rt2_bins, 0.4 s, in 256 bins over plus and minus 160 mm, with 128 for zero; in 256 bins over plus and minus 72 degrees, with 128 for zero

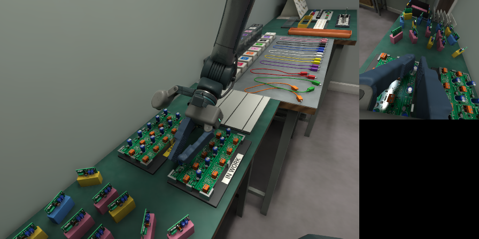R 542 285 60, -8 84 -53, 100 9 1, 11. Base. Camera 285 518 424, 57 -57 -59, -75 -65 -9

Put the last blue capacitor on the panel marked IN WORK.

0 128 128 124 129 128 128 255 128 128 128
